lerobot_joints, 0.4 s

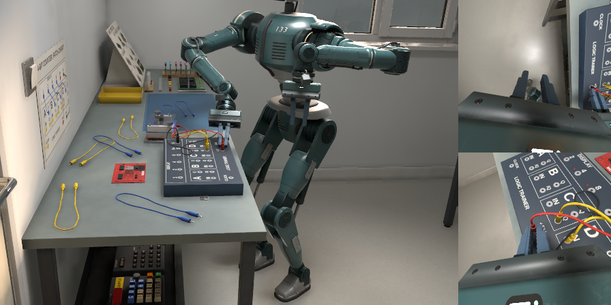R joints 82 -2 -110 82 -141 40 -114, 488 195 61, 48 55 -68, 75 -66 0, 9. L joints 118 87 -113 117 -95 91 -115, 378 430 184, 12 11 -99, 58 -81 -1, 26. Torso joints 383. Base. Camera 1437 1415 628, -58 -73 -36, -79 61 4
{"right_j1.pos": 81.6, "right_j2.pos": -2.3, "right_j3.pos": -109.5, "right_j4.pos": 82.2, "right_j5.pos": -141.2, "right_j6.pos": 39.5, "right_j7.pos": -114.2, "right_grip.pos": 8, "left_j1.pos": 117.7, "left_j2.pos": 87.2, "left_j3.pos": -112.8, "left_j4.pos": 116.7, "left_j5.pos": -95.3, "left_j6.pos": 90.6, "left_j7.pos": -115.5, "left_grip.pos": 24, "t1.pos": 383.3, "forward.pos": 0.0, "left.pos": 0.0, "turn_left.pos": 0.0}

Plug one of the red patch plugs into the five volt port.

{"right_j1.pos": 82.6, "right_j2.pos": -2.7, "right_j3.pos": -109.8, "right_j4.pos": 81.8, "right_j5.pos": -138.1, "right_j6.pos": 39.6, "right_j7.pos": -115.8, "right_grip.pos": 0, "left_j1.pos": 117.8, "left_j2.pos": 87.2, "left_j3.pos": -112.7, "left_j4.pos": 116.6, "left_j5.pos": -95.2, "left_j6.pos": 90.7, "left_j7.pos": -115.5, "left_grip.pos": 24, "t1.pos": 382.6, "forward.pos": 0.0, "left.pos": 0.0, "turn_left.pos": 0.0}
